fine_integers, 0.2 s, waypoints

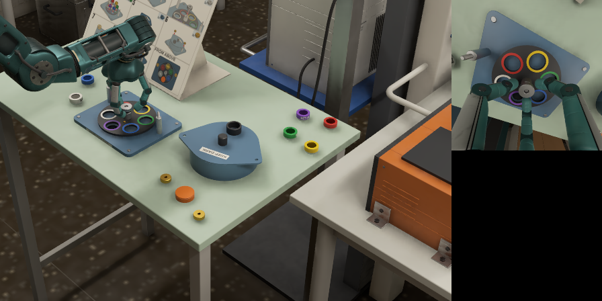R 520 105 933, 0 0 -100, 9 -100 0, 34, tips 0 -26 152, 22 13 152, -22 13 152. Base. Camera -206 -1254 1979, 48 63 -61, 80 -60 1
51978,10514,93318,31353,1414,6,3436,0,-2592,15237,2199,1270,15213,-2176,1256,15175,0,0,0

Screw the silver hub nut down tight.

52024,10573,93427,30506,7511,-113,2662,0,-2092,15237,1842,1036,15287,-1905,1115,15251,-56,0,-2
